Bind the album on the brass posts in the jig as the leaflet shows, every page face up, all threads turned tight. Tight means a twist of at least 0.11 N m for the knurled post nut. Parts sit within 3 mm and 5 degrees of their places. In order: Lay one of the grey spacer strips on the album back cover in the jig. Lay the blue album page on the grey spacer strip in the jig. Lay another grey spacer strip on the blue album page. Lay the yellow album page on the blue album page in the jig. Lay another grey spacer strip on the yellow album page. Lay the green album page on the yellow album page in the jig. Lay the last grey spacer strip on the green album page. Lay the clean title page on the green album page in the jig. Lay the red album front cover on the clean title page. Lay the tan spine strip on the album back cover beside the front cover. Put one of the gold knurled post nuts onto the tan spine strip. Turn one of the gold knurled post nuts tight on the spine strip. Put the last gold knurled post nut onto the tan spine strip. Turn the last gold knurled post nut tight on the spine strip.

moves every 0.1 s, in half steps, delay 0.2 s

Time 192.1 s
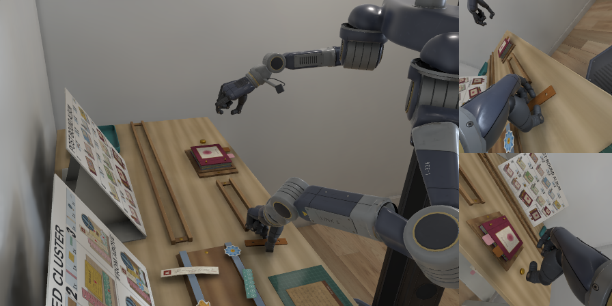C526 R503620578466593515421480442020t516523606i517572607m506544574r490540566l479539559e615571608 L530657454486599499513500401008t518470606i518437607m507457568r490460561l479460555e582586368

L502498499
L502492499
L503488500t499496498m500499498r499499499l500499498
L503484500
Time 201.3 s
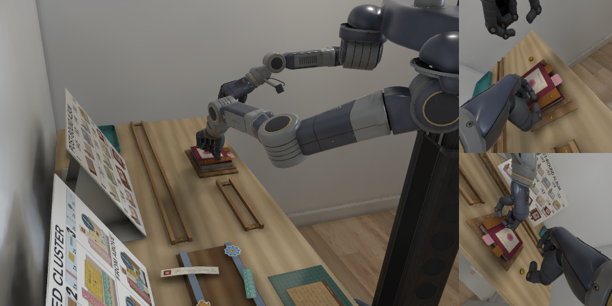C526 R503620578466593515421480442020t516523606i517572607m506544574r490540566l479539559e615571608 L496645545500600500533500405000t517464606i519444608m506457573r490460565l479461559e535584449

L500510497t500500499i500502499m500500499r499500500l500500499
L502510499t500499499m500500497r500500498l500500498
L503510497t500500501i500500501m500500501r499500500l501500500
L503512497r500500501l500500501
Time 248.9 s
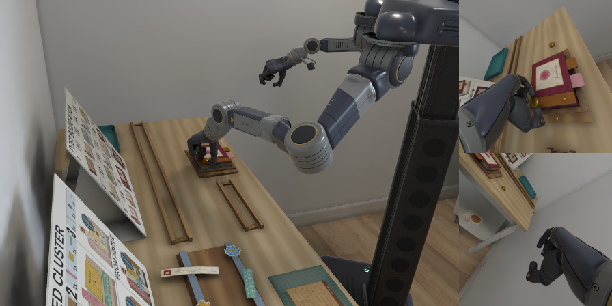C526 R547620667471593524408480467020t516523606i517572607m506544574r490540566l479539559e662571663 L488647542501600500570499429016t517474607i518432608m506456568r490459560l478461555e550593458

L502500496499402498500e494542569
L503500497499398498500m500500501l501500502
L503502497497398500500e470516590
L505504496497398500500
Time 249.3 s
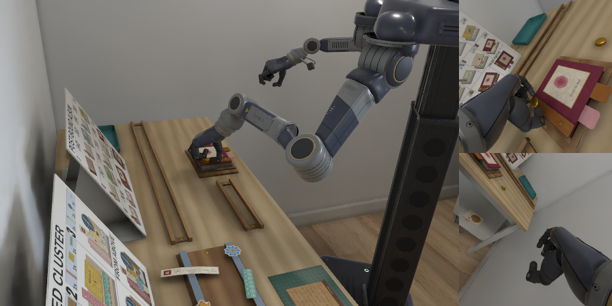C526 R547620667471593524408480467020t516523606i517572607m506544574r490540566l479539559e662571663 L488647541501600501600499500016t517474607i518432608m506456574r491460566l479461558e551605473

L505502496496398498500l500500501e460488594
L506502498497398497500
L504498499499398498500t500499500i500501500e468476594
L506500500499418498500t500491500i501510500
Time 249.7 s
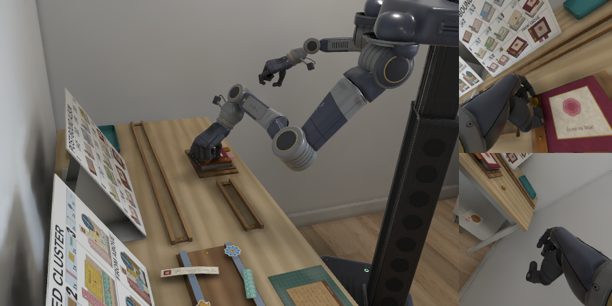C526 R547620667471593524408480467020t516523606i517572607m506544574r490540566l479539559e662571663 L489647541500600501572500569016t517474607i518432608m506456574r491460566l479461559e544604493

L504500499499448498500t500497500i500502499
L503500497499474498500t500496499i500504498m500500498r500499498l500500499
Lt500501499i500502499m500500501r499500500l500499500
L502498496500528500500t501497498i501507498m500500498r500500498l500500498
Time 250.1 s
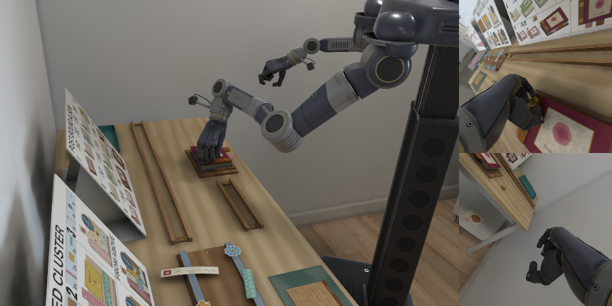C526 R547620667471593524408480467020t516523606i517572607m506544574r490540566l479539559e662571663 L489647542500600500528500596009t517470607i518436608m506456574r491460566l479461560e541601504

L500498497502574499500t501494497i502509497m500500497r500500497l501500497e512514434
L500498497502600499500t500492497i501509496l501500497
L500498497501608502500t500490496i501510496m500500497r500500497l501499497e527514400
L500498497501608502500m500500497r500500497
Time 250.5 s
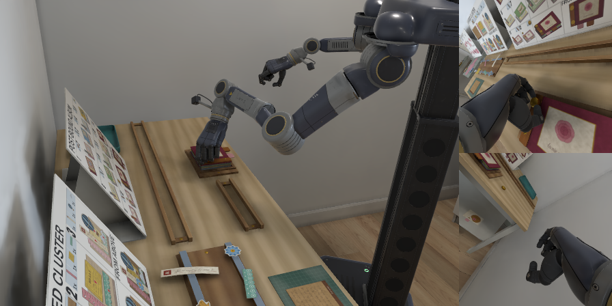C526 R547620667471593524408480467020t516523606i517572607m506544574r490540566l479539559e662571663 L489647542501600500559499581009t518471606i519438608m506456571r490460563l479461557e544604493

L502500499501608502500m500500497l500500498e532496400
L500500500501608502500i502510495m500500497r500500497l500500498
L500500500500608500500
L499500498500602500500t500491496m500500497r500499497l500499498e509458426
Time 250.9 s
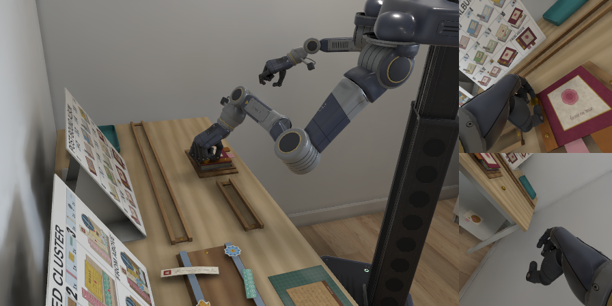C526 R547620667471593524408480467020t516523606i517572607m506544574r490540566l479539559e662571663 L489647541500600500599500513008t518470607i518438608m506456568r491460560l479460554e551603471

L499500498503594500500
L499500498503586500500
L499500498502580499500m500499498r499499499l500499499
L497500497500574500500
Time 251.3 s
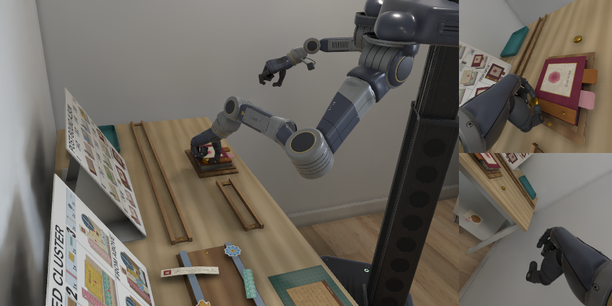C526 R547620667471593524408480467020t516523606i517572607m506544574r490540566l479539559e662571663 L489648542501600499586499449008t518470607i518438608m506456565r491459557l479459552e551596461

L496500498500574500500
L496502498502576499500r500499499
L496502498502578499500
L496502498503562500500
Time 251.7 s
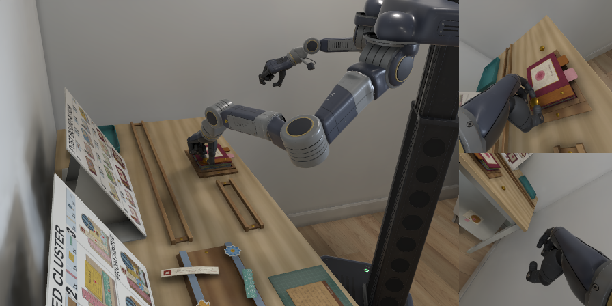C526 R547620667471593524408480467020t516523606i517572607m506544574r490540566l479539559e662571663 L489647542500600499543498410009t518470607i518438608m506455563r490458557l478458551e547588458

L496500498503530500500
hold
hold
L502500499500500500500
